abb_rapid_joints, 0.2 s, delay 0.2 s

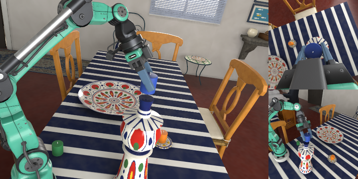R joints 53 -13 48 -26 66 51, 108 -264 387, -8 -57 -82, -99 15 0, 39. Camera -375 -211 598, 90 -3 -44, 4 -99 13
MoveAbsJ [53.0,-12.9,48.0,-26.4,66.4,51.1], vmax, fine, tool0;
g_MoveTo 38.9;

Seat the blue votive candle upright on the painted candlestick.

MoveAbsJ [54.3,-13.8,47.8,-26.1,66.0,50.3], vmax, fine, tool0;
g_MoveTo 29.4;
